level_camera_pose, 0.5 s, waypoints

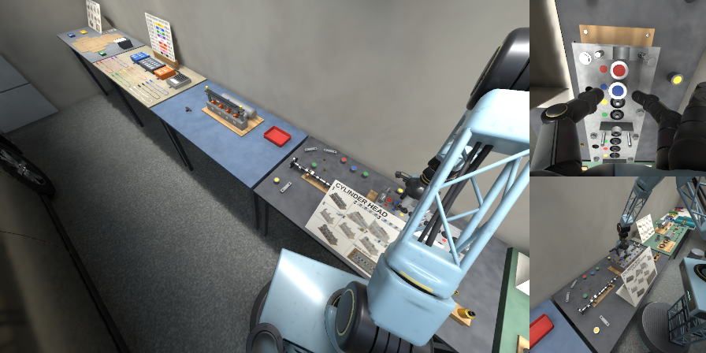R 637 792 414, 0 100 0, 67 -1 74, 48, tips 0 -36 176, 30 125 157, 0 35 178, -30 124 158. Base. Camera 937, 0 82 57, 100 0 0
R659698353500600500567499574048t500500500i500500500m500500500r500500500 B500500500

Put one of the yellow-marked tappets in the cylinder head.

R638677361500600500562500579051t500498500i500499500m500501500r500501499
